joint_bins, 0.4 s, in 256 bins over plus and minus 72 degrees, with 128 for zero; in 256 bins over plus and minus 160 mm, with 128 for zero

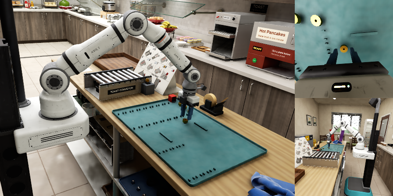R joints 17 49 85 0 45 -18, 653 -177 48, 0 0 -100, 3 -100 0, 40. Torso joints 582. Base. Camera -152 -1054 635, 50 77 -39, 85 -52 6

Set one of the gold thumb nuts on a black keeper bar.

128 132 128 128 125 128 93 128 128 128 128
